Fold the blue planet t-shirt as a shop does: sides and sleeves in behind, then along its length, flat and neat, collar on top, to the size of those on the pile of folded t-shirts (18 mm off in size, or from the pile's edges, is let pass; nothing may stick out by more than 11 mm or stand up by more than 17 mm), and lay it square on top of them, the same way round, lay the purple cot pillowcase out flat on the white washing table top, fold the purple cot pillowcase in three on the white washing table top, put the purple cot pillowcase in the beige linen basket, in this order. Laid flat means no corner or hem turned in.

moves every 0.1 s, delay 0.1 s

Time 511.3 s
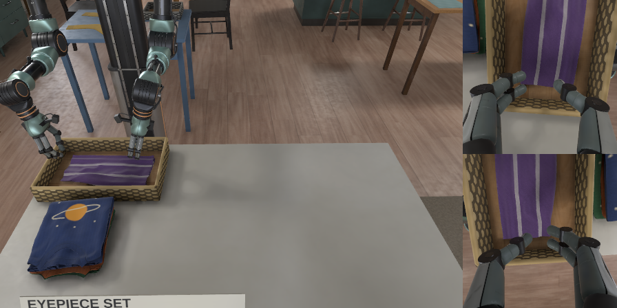C541 R351684466529596495501495400027t500477645i512521647m488521647e332624549 L418685467471595494498505600046t500532645i512469646m488469646e436625550

R500494505499500499500t500473500i500528500m500528500 L501493505t500524500i500473500m500472500
R499493505t500472500i500528500m500528500 L501493505t500528500i500472500m500472500
R499493506t500472500i500525500m500526500 L501492506t500521501i500477500m500478500
R499492506t500477500i500524499m500524499 L500492507t500514500i500485499m500486499
R499492507i500517499m500517499 L501492507t500506500
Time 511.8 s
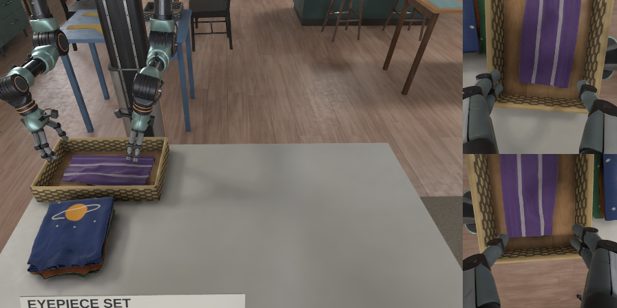C541 R351681469530595495501494400107t500437646i512560648m488561648e332625551 L418681470471595494499505600124t500571646i512429647m488430647e435625553

R499491507t500493500 L501492507500500501500t500504499i500498500m500498500
R499492508t500495499 L501492508t500502499
R499492509t500498499 L501492509
R498491509 L501491509499500500500
R498491510 L501491510
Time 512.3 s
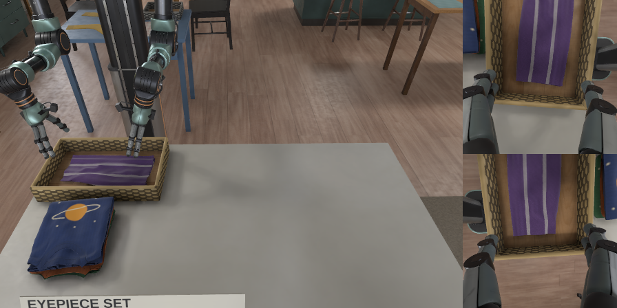C541 R350678472530595495501494400126t500425646i512574646m488574647e332626555 L418678473470595494498506600126t500575645i512426646m488426647e436626556

R498492510500500499500 L501492510
R498492510 L502493510
R498492511 L502492511
R498493512499499500500 L502492511500500501500
R498493512 L501493512
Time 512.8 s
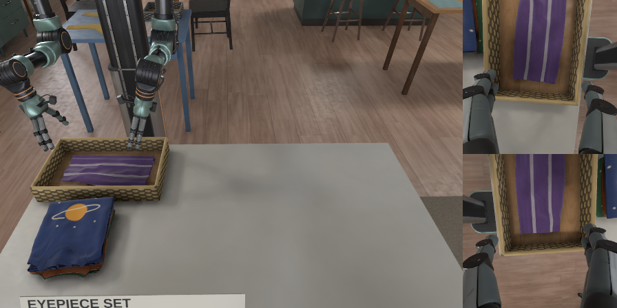C541 R349674477530595494501494400126t500425645i512574646m488574647e331626559 L419674478470595493498506600126t500575645i512426647m488426647e436626561

R498494512 L502494512
R498494512 L502494513499500500500
R498495512 L502495513
R497495513 L502495513
R497495513 L502495513
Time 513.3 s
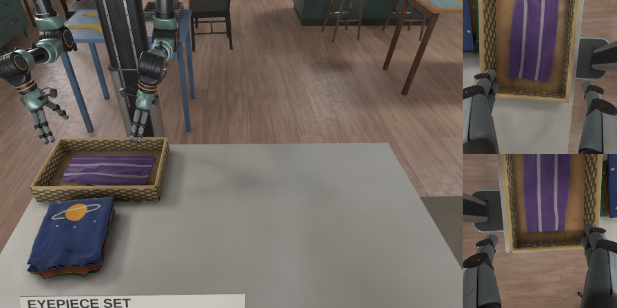C541 R348671483530595494502493400126t500425645i512574646m488574647e331627565 L420671484469595492498507600126t500575645i512426647m488426647e436627567

R498495514 L502495513
R498495514 L502496514
R497496514 L502496514
R497496514 L502496515
R497496515 L502495515
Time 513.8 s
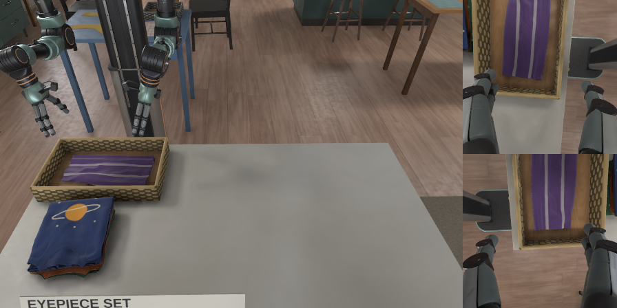C541 R347669490530595494502493400126t500425645i512574646m488574647e330627571 L421669491469595493498507600126t500575645i512426647m488426647e437627573

R497496515 L502496515
R497496515 L502496515
R498496514 L502497515
R498497514500500499500 L502497514
R498498514 L502498514
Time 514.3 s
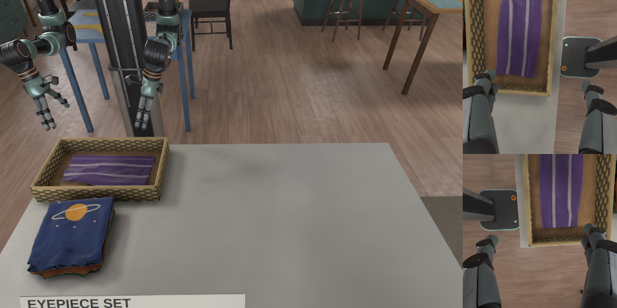C541 R345667496530595494502493400126t500425645i512574646m488574647e329626578 L422667497469595492498507600126t500575645i512426647m488426647e438626580

R498498514 L501498514
R498498514 L501498513
R498498513 L502498513
R498498512 L502498512
R498498510 L502499511
